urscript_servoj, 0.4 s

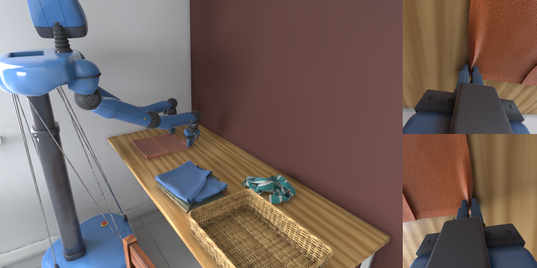R joints -14 54 33 16 -86 -79, 674 -3 18, -6 26 -96, 100 4 -5, 10. L joints 3 42 56 0 -100 -91, 658 249 16, -5 0 -100, -100 -4 5, 11. Torso joints 592. Base. Camera -52 -1493 805, 44 81 -39, 88 -48 0
servoj([-0.2486, 0.9352, 0.5694, 0.2716, -1.5053, -1.3740]) # right
rq_move(227) # right
servoj([0.0574, 0.7361, 0.9695, -0.0040, -1.7529, -1.5859]) # left
rq_move(225) # left
set_torso([0.592])
set_base([0.000, 0.000, 0.0000])

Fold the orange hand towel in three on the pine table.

servoj([-0.2539, 0.9059, 0.6209, 0.2636, -1.5262, -1.3623]) # right
rq_move(253) # right
servoj([0.0565, 0.7240, 0.9833, -0.0064, -1.7628, -1.5854]) # left
rq_move(236) # left
set_base([0.000, 0.000, 0.0001])
